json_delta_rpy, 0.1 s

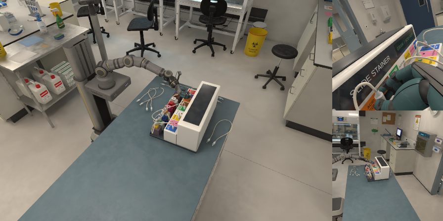R 796 58 1031, 89 25 -39, 26 -96 -3, 8, tips 13 29 104, 21 49 106, 6 50 105. Base. Camera 1166 -936 1977, -34 60 -72, 88 48 -1

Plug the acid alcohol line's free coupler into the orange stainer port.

{"arm": {"grip": 0.00}}
